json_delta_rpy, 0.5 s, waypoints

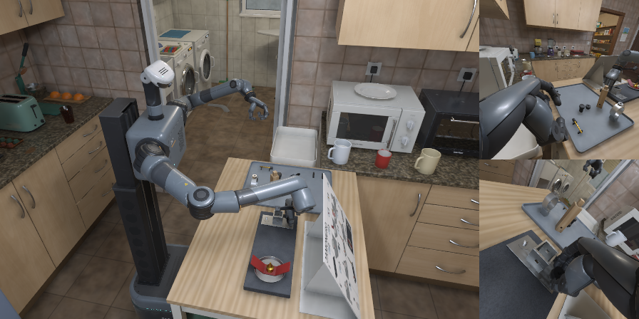R 639 -204 52, -1 0 -100, -13 99 0, 21, tips 16 27 124, 25 65 125, 6 65 124, -13 40 66. L 465 326 220, -1 -66 -75, -98 17 -13, 12, tips 17 -26 108, 26 -66 109, 6 -44 74, -13 -40 66. Base. Camera 551 -1178 1005, -10 82 -56, 99 12 0

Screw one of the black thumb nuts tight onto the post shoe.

{"right": {"position": {"x": -2.2, "y": 0.9, "z": 0.8}, "rotation": {"roll": 0.3, "pitch": 0.0, "yaw": -43.0}, "grip": 0.25, "thumb": {"thumb_x": 0.6, "thumb_y": -2.0, "thumb_z": 0.3}, "index": {"index_x": 0.1, "index_y": 2.2, "index_z": -0.1}, "middle": {"middle_x": 0.0, "middle_y": 2.0, "middle_z": -0.1}, "ring": {"ring_x": 0.0, "ring_y": 0.0, "ring_z": -0.3}}, "left": {"position": {"x": -1.8, "y": -2.2, "z": 1.8}, "rotation": {"roll": 0.1, "pitch": -0.1, "yaw": 0.0}, "thumb": {"thumb_x": -0.1, "thumb_y": -0.1, "thumb_z": 0.0}, "index": {"index_x": -0.4, "index_y": -0.1, "index_z": -0.1}, "middle": {"middle_x": 0.0, "middle_y": 0.0, "middle_z": 0.1}, "ring": {"ring_x": -0.2, "ring_y": 0.4, "ring_z": -0.5}}, "base": {"forward": 0.1, "left": 0.0, "turn_left": 0.0}}
